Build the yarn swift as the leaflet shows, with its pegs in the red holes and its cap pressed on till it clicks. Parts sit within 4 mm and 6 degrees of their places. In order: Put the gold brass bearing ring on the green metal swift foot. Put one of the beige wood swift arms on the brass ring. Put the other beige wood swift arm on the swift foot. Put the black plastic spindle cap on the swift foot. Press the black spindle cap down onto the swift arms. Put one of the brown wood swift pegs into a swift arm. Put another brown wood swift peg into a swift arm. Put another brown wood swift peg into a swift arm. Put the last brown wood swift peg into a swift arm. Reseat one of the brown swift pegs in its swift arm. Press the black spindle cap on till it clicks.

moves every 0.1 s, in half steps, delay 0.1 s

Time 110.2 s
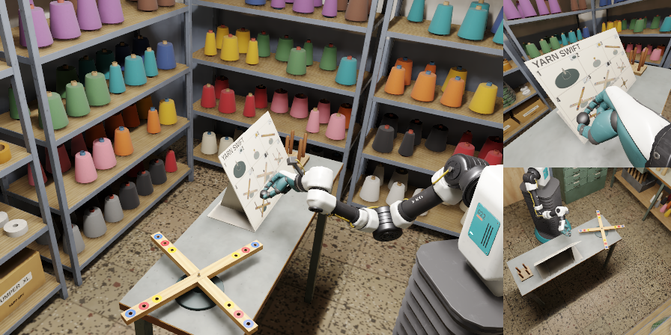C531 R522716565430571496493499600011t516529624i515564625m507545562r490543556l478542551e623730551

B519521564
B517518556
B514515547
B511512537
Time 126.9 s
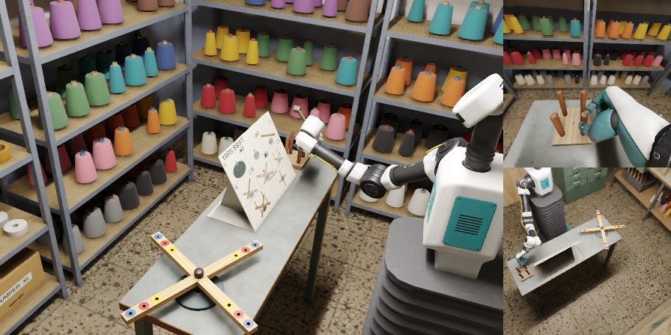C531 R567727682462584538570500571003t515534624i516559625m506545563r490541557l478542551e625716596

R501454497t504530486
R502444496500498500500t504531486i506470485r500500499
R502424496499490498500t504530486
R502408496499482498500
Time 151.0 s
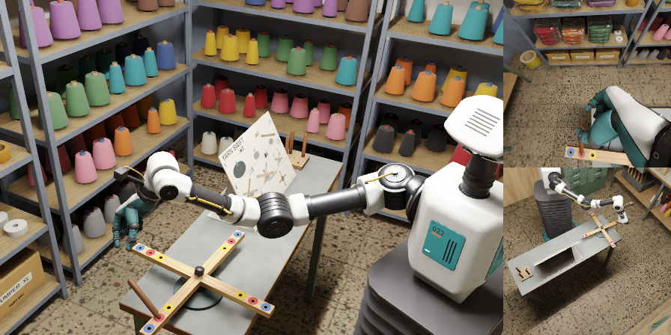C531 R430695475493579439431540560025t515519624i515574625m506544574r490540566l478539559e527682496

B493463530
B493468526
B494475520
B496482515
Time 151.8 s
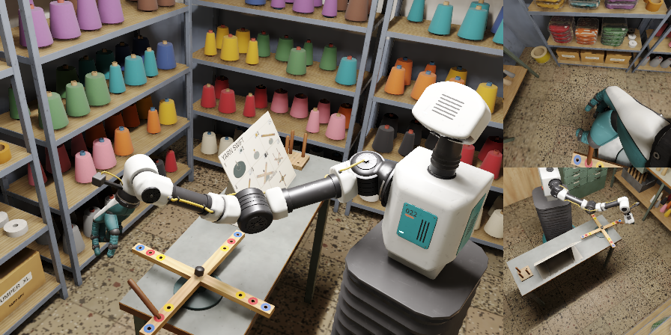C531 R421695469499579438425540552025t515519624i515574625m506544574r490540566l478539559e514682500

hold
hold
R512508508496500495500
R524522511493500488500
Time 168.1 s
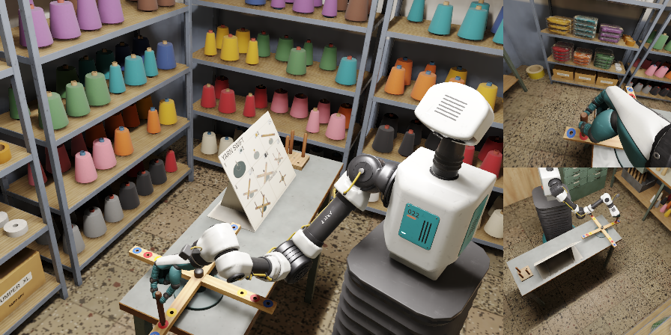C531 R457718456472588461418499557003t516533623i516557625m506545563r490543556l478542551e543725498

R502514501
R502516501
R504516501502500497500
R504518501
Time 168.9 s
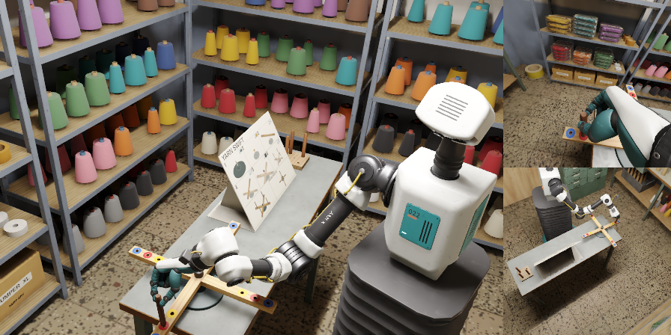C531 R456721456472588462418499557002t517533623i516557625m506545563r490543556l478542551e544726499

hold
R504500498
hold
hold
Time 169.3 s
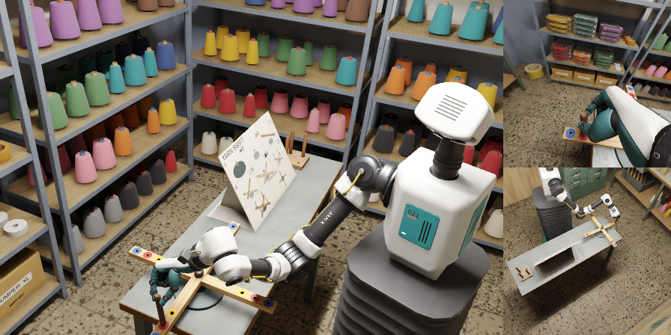C531 R456720456473588462418499557003t517533624i516557625m506545563r490543556l478542551e543725498

R508498498503500502500
R509496497504500508500
R511494498503500509500
R511494498502500508500
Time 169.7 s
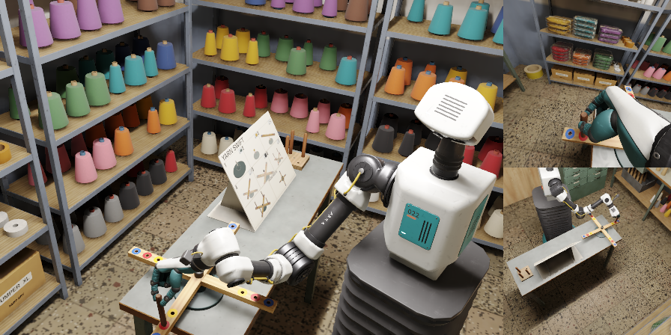C531 R457720455471588463418496557003t516533624i516557625m506545563r490543556l478542551e545726498

R508494498
Rt500530487i506470484
R503496499502500501500
hold
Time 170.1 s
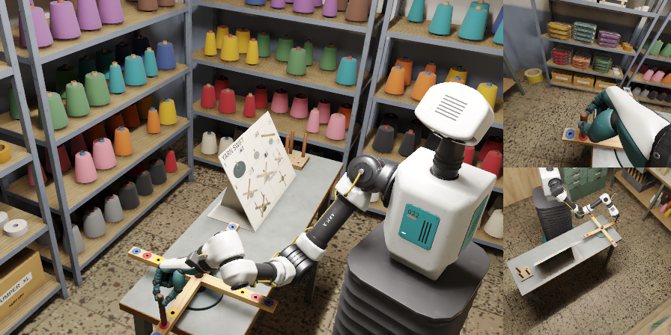C531 R458720455468588464418493557003t516533624i516557625m506545563r490543556l478542551e546727497

hold
hold
R502500501
R502504501
R503506499
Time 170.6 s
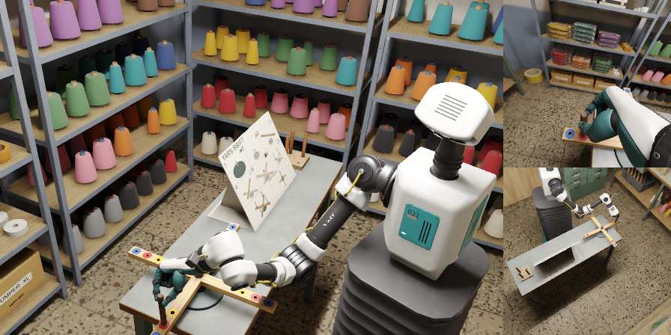C531 R458720455467588464418492557003t516533624i516557625m506545563r490543556l478542551e547727497

R503508499503500499500
R503510499
R503510499
R503512499501500498500
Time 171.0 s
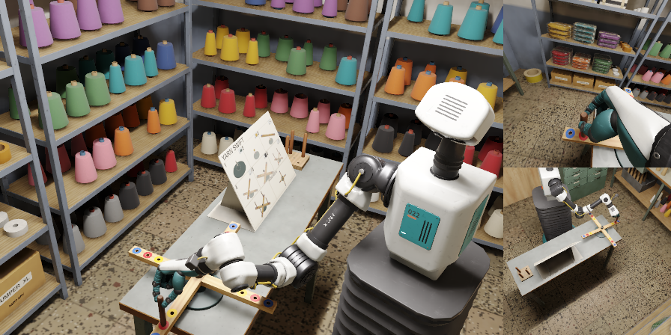C531 R458721455467588465418492556003t516533624i516557625m506545563r490543556l478542551e547727497

R503512499
R502512501
R502514501
R503514499
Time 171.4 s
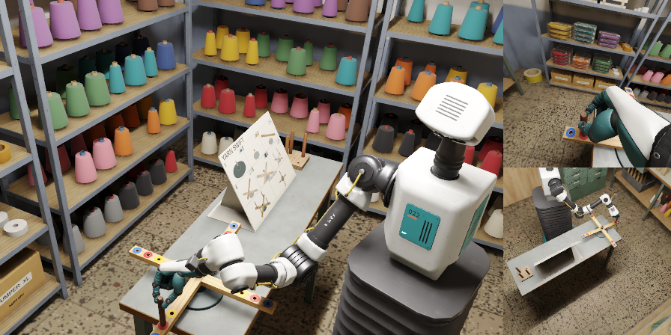C531 R458721455467588465418492556002t516533624i516557625m506545563r490543556l478542551e547727497

R504514501
R504514501
R502518501502500497500
R501498498500500500500
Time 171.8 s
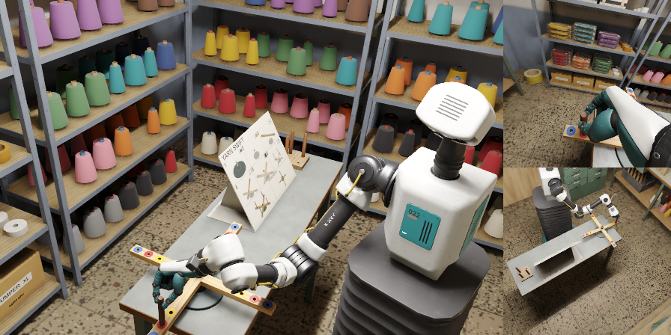C531 R458721455467588465418491556003t516533624i517557625m506545563r490543556l478542551e547727497

R501496498501500498500
hold
hold
hold
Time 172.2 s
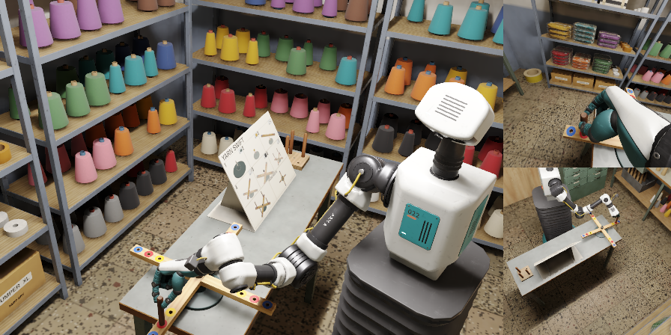C531 R457721455467588465418492556003t516533624i516557625m506545563r490543556l478542551e547727497

hold
R504496505497500498500
R502490508492500497500
R500482514487500498500
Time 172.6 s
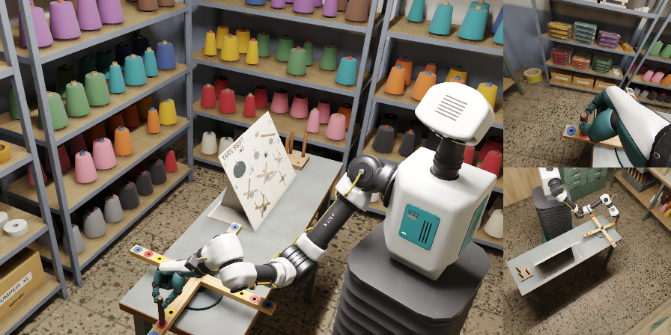C531 R458721455468588464418493556003t515533624i516557625m506545563r490543556l478542551e547727497

R501478517484500499500
R501478517486500500500
R501480513488500499500
hold
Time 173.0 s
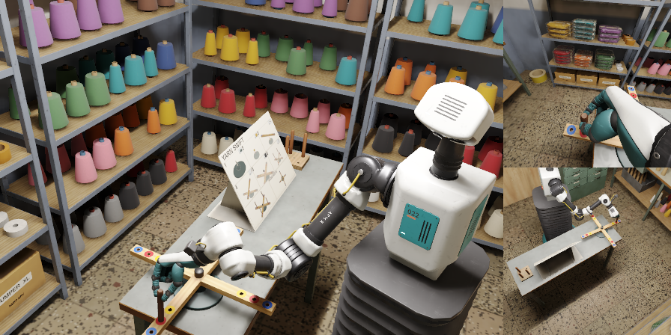C531 R457717458469584455418500557003t514533624i516557625m506545563r490543556l478542551e543726505

hold
hold
Rt505530486
hold
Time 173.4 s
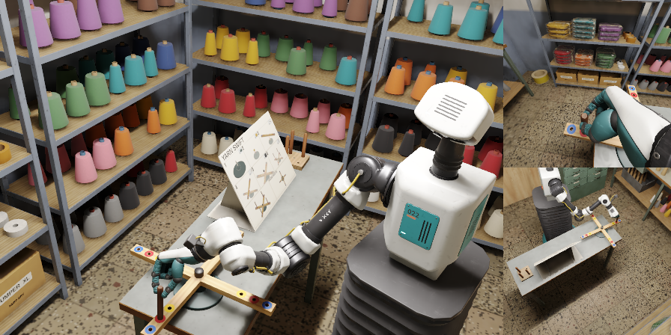C531 R457716458469583454418501557003t513533624i516557625m506545563r490543556l478542551e543726505

hold
hold
hold
R499496502
R495496504t504523491i504477489
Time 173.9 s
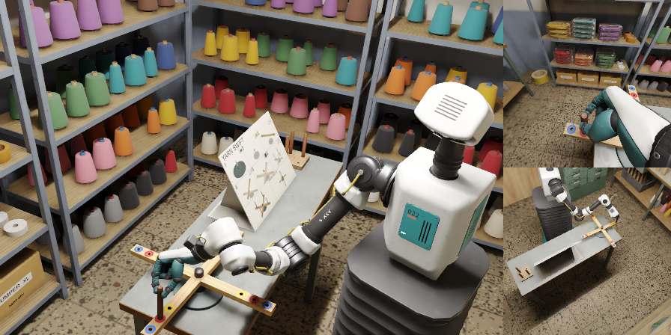C531 R457716458469583454418501557002t514533623i516557625m506545563r490543556l478542551e543726505

Rt501508498i501492497
Rt500499500i500501500
R503496499t500497500i500503500
Rt500496500i500505500
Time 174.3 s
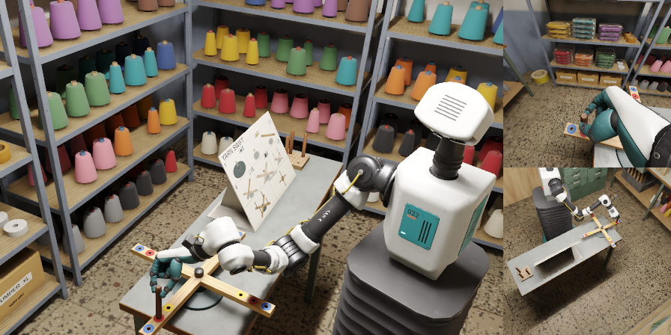C531 R456716459469583454418501557006t514531624i516559625m506545563r490543556l478542551e542726506

Rt500493500i499509500m500501503r500500503l500499504
Rt501494500m500499504r500499504l500499503
Rt501497500m500499508r500498507l501498505
R503494502t501497500i500504500r500499504l500500503
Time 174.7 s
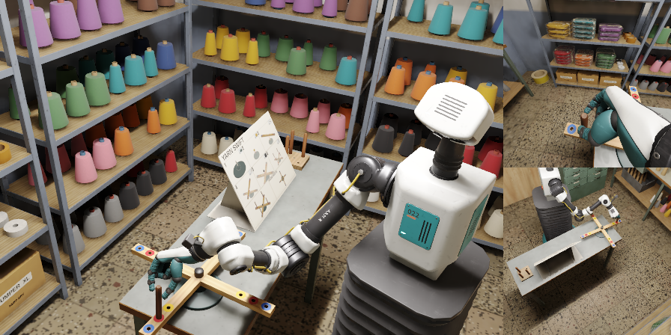C531 R456716459469583454418501557016t514525624i516568625m506544566r490542559l478540554e542726506

R511482509m500501504r500500504l500500503
R514466519m500500502r500500502l500500502
R509444526500504500500m500500502r500500502
R501422527500508500500m500500502r500500502l501500501
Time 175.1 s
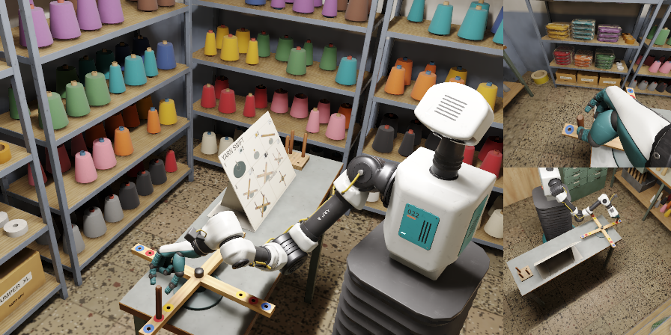C531 R457712461469583454418501557020t515523624i516571625m506544572r490541564l478540558e541725508

R484408521500512500500m500500502l501500501
R468402512500518500500r500499501
R460398509500520500500l500499501
R460396509502520501500
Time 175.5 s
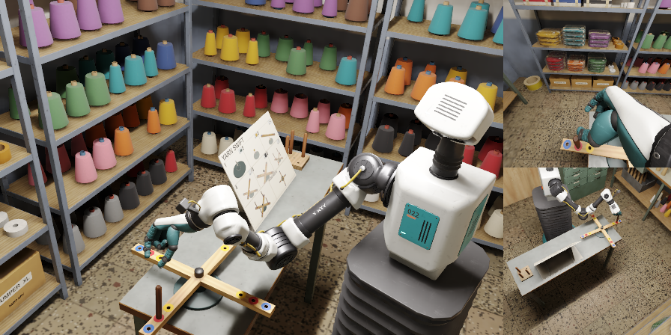C531 R452693466464583457425502566020t515522624i516571625m506543574r490540566l479540559e532716502

R462400511502520501500
R463406509502520501500
R471424507502516501500
R482444505499510502500
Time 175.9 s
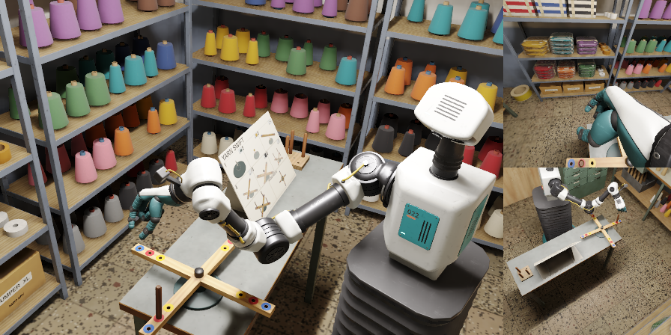C531 R443673468459583463435501576020t515522624i516571625m506543574r490540566l478539559e524699490

R493470503499504502500
R499488502
hold
hold
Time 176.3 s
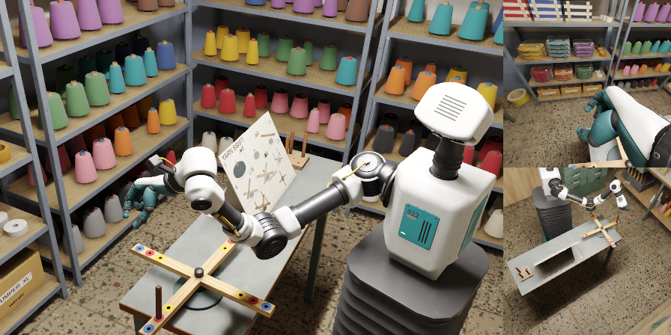C531 R441668468457583464437501577020t515522624i516571625m506543574r490540566l478539559e522692487

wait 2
B500500498
B498500492
B496499483
B493498474
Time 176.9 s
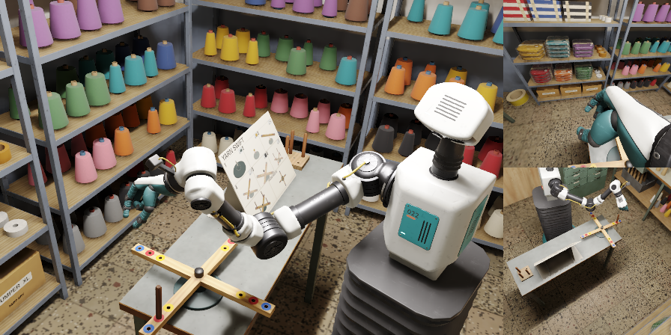C531 R440669470457583465438501578020t515522624i516571625m506543574r490540566l478539559e522692488

B491498465
B489498457
B487498450
B485497443
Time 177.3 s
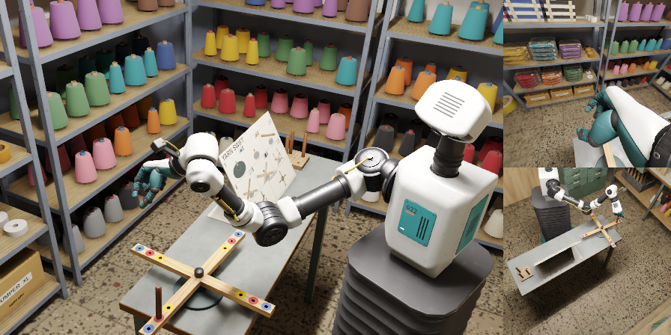C531 R441668493453583469446501584020t515522624i516571625m506543574r490540566l478539559e524692502

B484497437
B483497431
B482497427
B481497424
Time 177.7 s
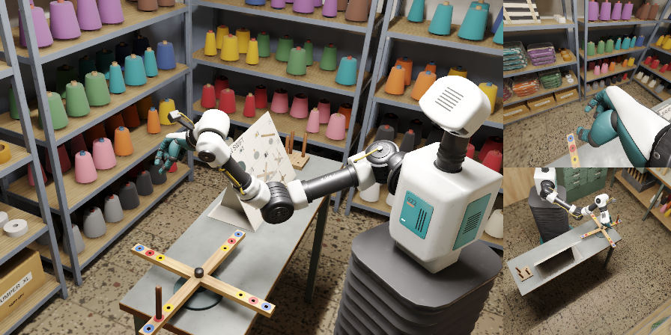C531 R448668535448583479463501593020t515522624i516571625m506543574r490540566l478539559e532692528

B480497421
B480497420
B479496419
B480496421
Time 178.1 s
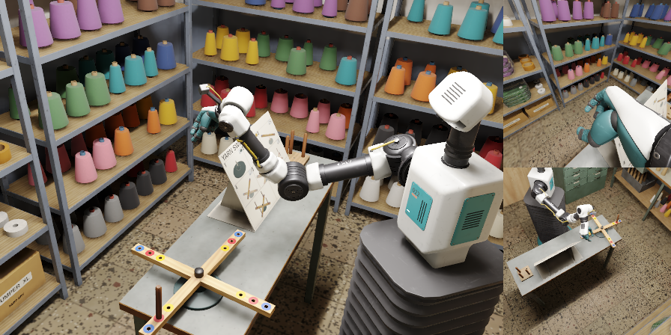C531 R469668584445583492486501599020t515522624i516571625m506543574r490540566l478539559e548692557

B480497421
B481497424
B482497428
B483497433
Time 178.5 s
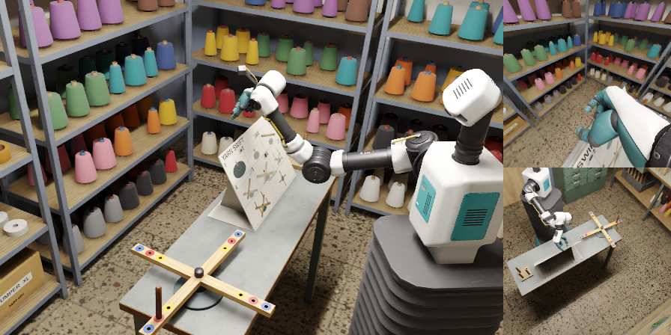C531 R501668627444583505510501599020t515522624i516571625m506543574r490540566l478539559e571692582

B484497438
B486498445
R501496497 B488498451
B490498458
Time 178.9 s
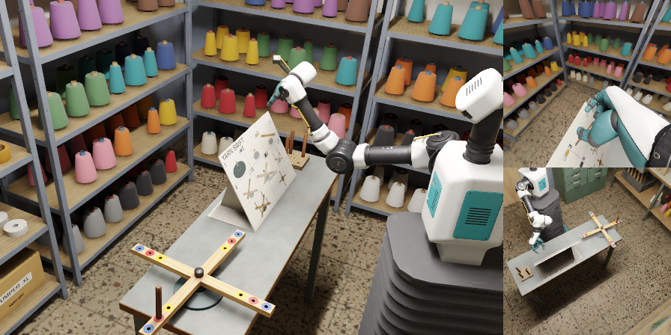C531 R533668655446583516529501596020t515522624i516571625m506543574r490540566l478539559e593692597

B492498467
B494499475
B496499484
B498500493
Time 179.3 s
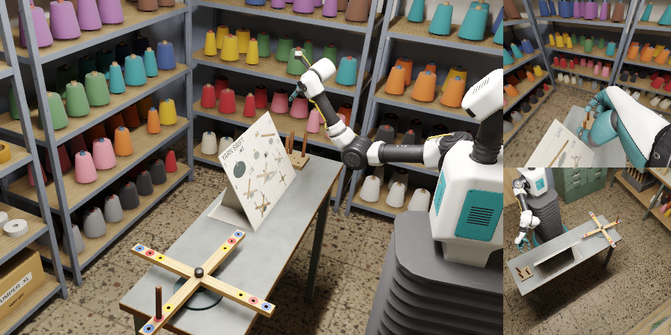C531 R553668668448583521539501592020t515522624i516571625m506543574r490540566l478539559e606692604

hold
hold
hold
hold
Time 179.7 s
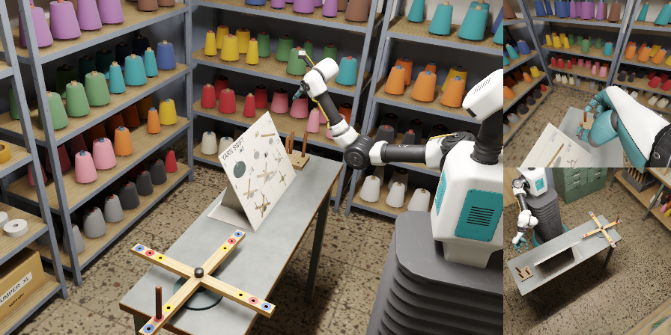C531 R555668669449583522540501591020t515522624i516571625m506543574r490540566l478539559e608692604

hold
R508510502500502500500
R514526508500506500500
R523548517500510500500
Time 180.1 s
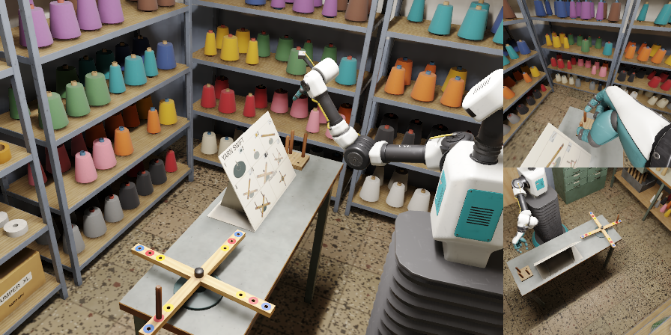C531 R556669669449583522541501591020t515522624i516571625m506543574r490540566l478539559e609693605

R533564525500514500500
R537576529500516500500
R539582533502518499500
R541584532501518497500
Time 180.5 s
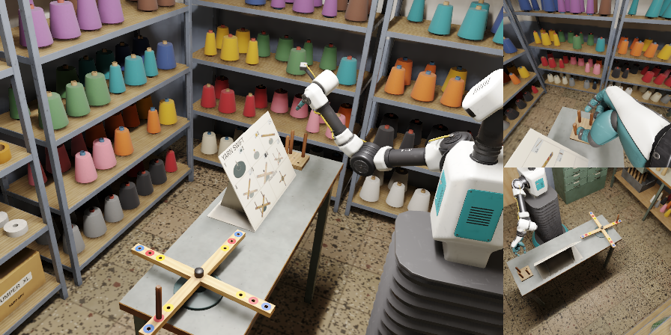C531 R561683675451583527549501587020t515522624i516571625m506543574r490540566l478539559e618702608

R541584532499518498500
R539582533500516500500
R539584533500518500500
R537580529500516500500
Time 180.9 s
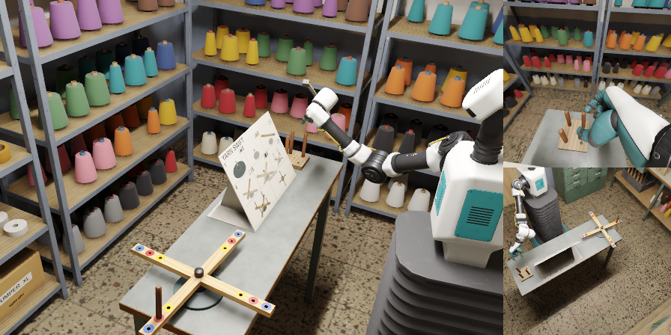C531 R570702683456583533560500580020t515522624i516571625m506543574r490540566l478539559e630710611

R536576528499516498500
R529560523499512498500
R521540516502510499500
R510516506
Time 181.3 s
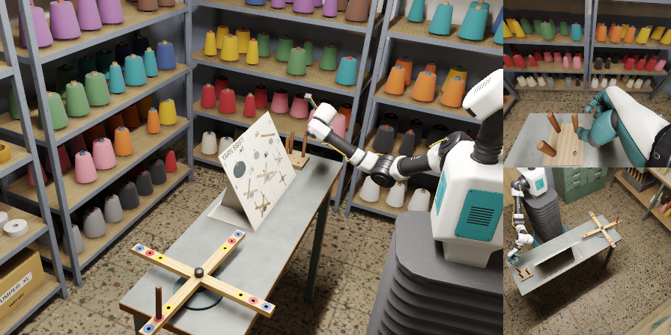C531 R578719690461584537569500572020t515522624i516571625m506543574r490540566l478539559e639715612

R503502498
hold
R503496496
hold
hold
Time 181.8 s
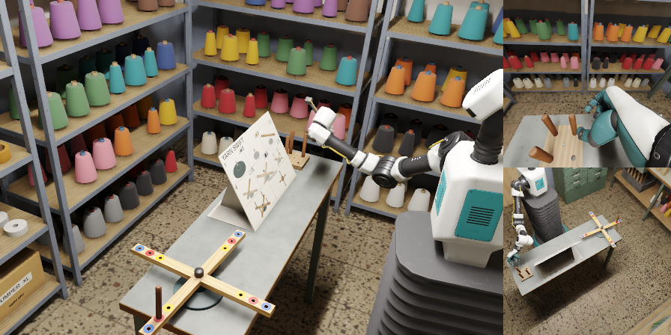C531 R579721690461584539570500571020t515522624i516571625m506543574r490540566l478539559e640716612

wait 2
R493506504
R485516511t500502501i499498501
R482520513498500501500t501503500i500498500
R484518512t500502500
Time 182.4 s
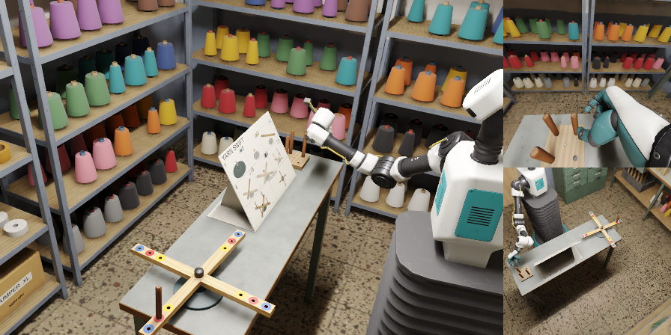C531 R576724692461584538570500571019t515523624i515571626m506543574r490540566l478539559e637715611

R485512511500500500500t500505499i500495499
R487506510t500499500i500501500
R494500506t500504499i500496499m500500499r500500499
Rt500498501i500501501m499500500r500501500
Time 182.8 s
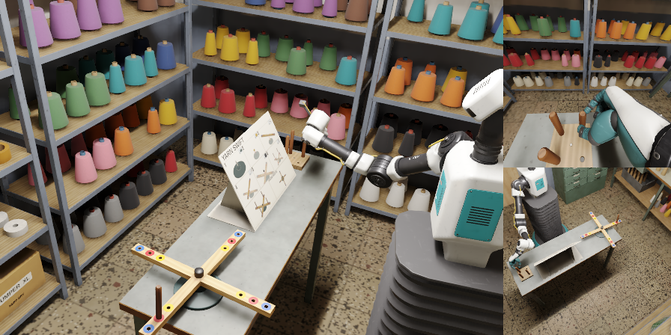C531 R573727695461584538570500571014t515526624i516568625m506543574r490540566l478539559e634714611

Rm500500501r500500501
Rt500503501i500498501m500500501r500500501
Rt500505500i500495500
Rt500506500i500494500
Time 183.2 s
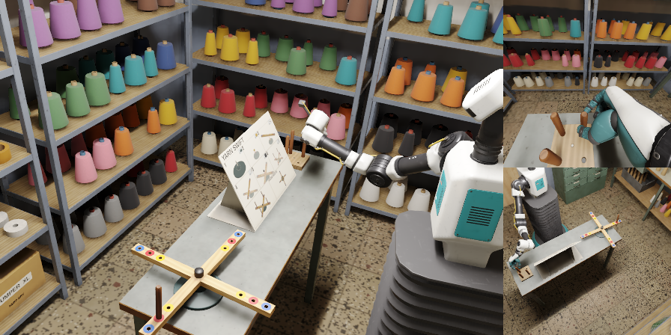C531 R573727695461584538570500571013t515527625i516567626m506543575r490540566l478539559e634713611

Rt500505500i500494500
Rt500505500i500494500
Rt500505500i501493500
Rt500503499i500496499
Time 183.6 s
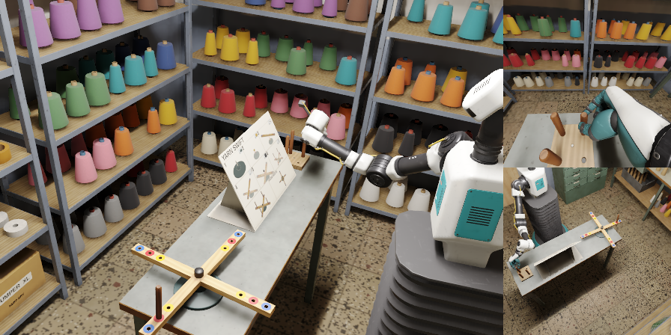C531 R573727695461584538570500571004t515533625i516561626m506543575r490540566l478539559e634713611

Rt500508497i501492497m500500498r500500498l501500499
Rt501514495i502487495m500500497r500500497l501500497
Rt501515495i502486495m500500497r500500497
Rt501515495i502485495m500500497r500500497l501500497
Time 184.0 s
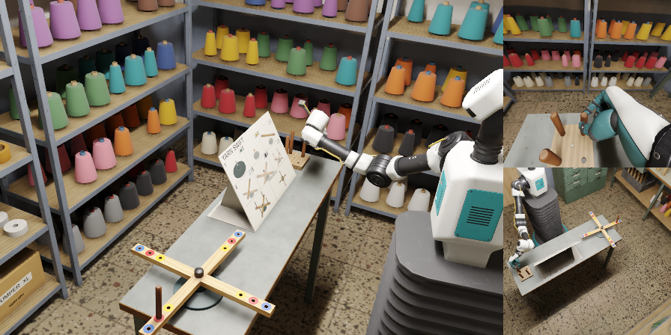C531 R573727695461584538570500571003t515534624i516559626m506544572r490540564l479539557e634713611

Rm500500497r500500497
Rt502515495m500500497r500500497l501501498
Rm500500497r500500497l500500498
hold
R501494497t502518494i503482493m500500497r500501497l500501498
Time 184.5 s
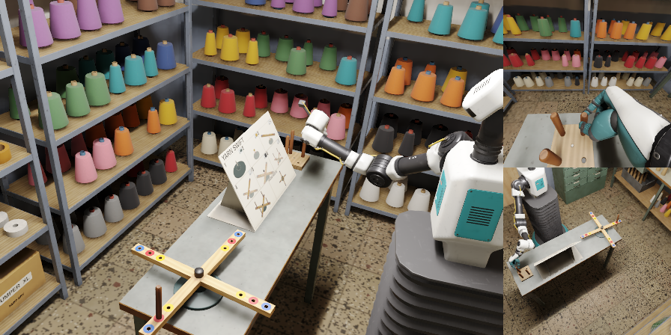C531 R573727695461584538570500571003t515534624i516559626m506544568r490540560l479539554e634714611

R501482497t504528488i506472486m500500497r500501498
R503470498t504533485i506468483m500500497
R503456498i507468483m500500497r500501499l500501499
R503444496500498500500m500501498
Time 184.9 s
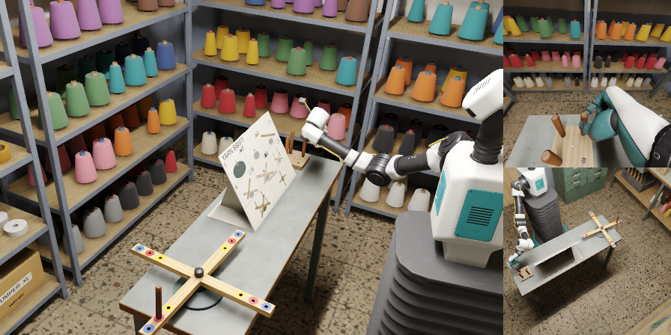C531 R573724695461584538570500571002t515534624i516558625m506544565r490541558l479540552e633713611

R503424496500492500500t505533484r499501499
R502408495497484499500
R496400500497480499500
R485398506497476499500r500501499l500501499
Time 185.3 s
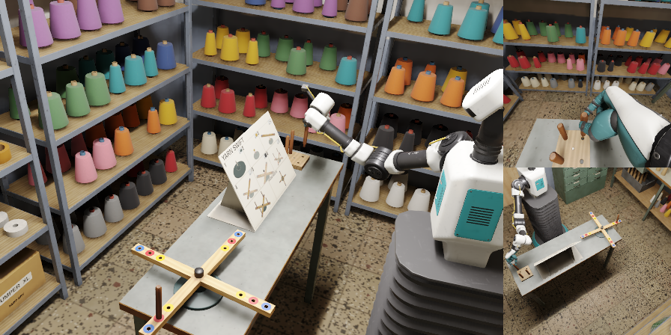C531 R573708695459585534565501576002t515535624i516558625m506545563r490542557l479541551e632708614

R471402514497476499500
R462406522498476501500
R455412526497474502500
R454414528498474501500
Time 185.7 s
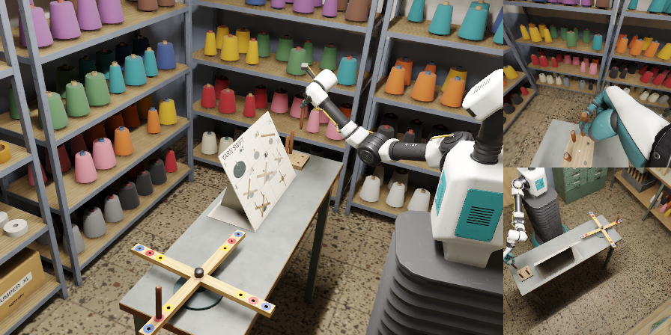C531 R566688699454585524550503587002t515535624i516558625m506545563r490542556l478542551e624695618

R456416527498476501500
R460422523498478501500
R469434515498482501500
R482452508500488500500
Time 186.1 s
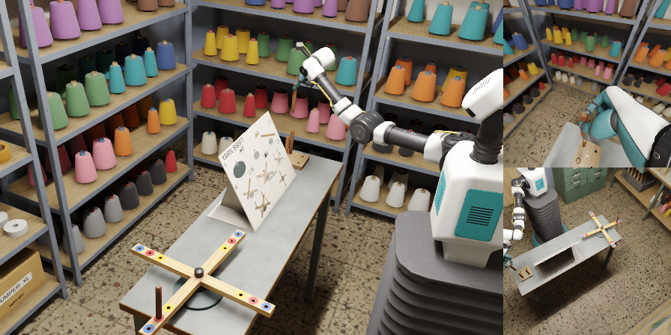C531 R556672704450586513534505594002t515535624i516558625m506545563r490542556l478542551e614674618

R492474502
R499490498
R501496497501500502500
R503496496
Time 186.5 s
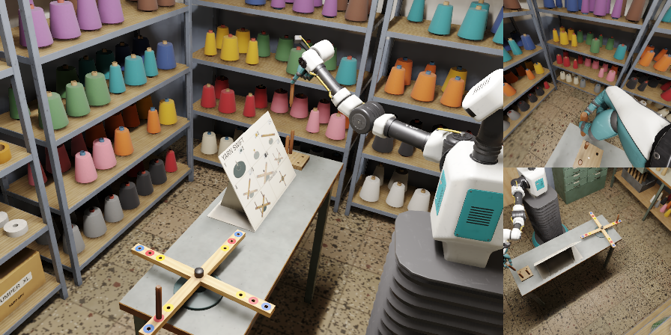C531 R554667705450586511530505595002t515535624i516558625m506545563r490542556l478542551e611664617

hold
hold
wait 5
B501500502
B502500510
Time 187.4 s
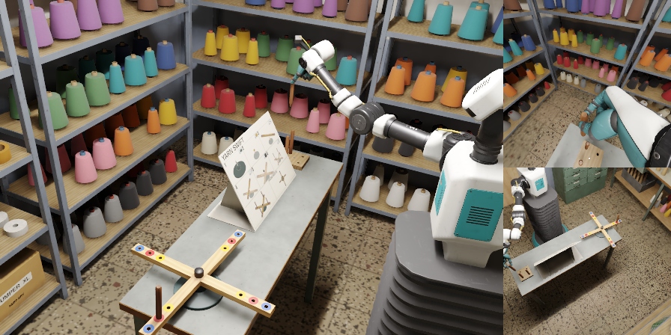C531 R554667705449585512530505595002t515535624i516558625m506545563r490542556l478542551e612664617

B505501520
B508502531
B510502541
B512503551
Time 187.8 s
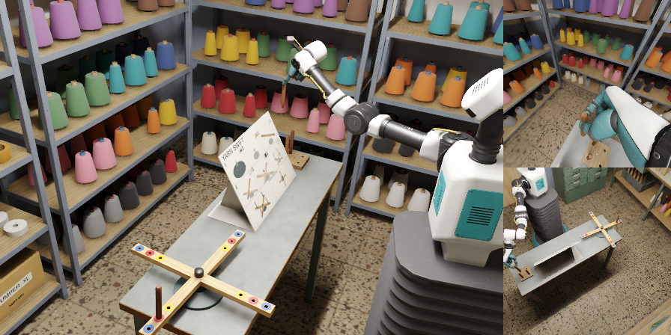C531 R542667699448585509525505597002t515535624i516558625m506545563r490542556l478542551e604664614

B514503558
B515504564
B517504570
B518504574
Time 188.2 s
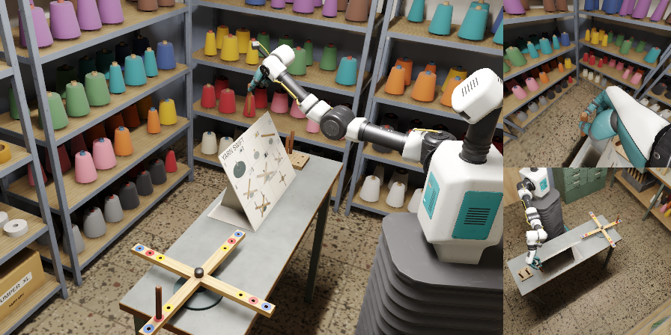C531 R505668675448585500507505600002t515535624i516558625m506545563r490542556l478542551e581664602

B518505577
B519505579
B519505577
B518505575
